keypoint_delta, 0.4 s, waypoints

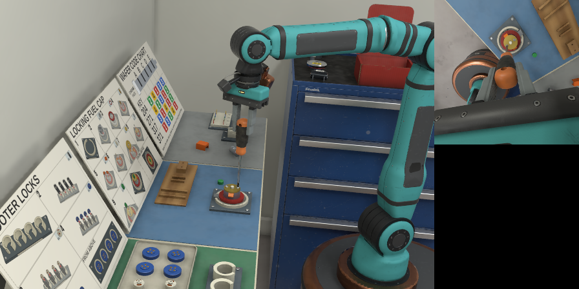R 101 598 1433, -1 100 -2, -85 0 53, 31. Camera 1627, 2 41 91, 100 -5 0

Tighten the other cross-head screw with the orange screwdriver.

R499496500498501516504501484
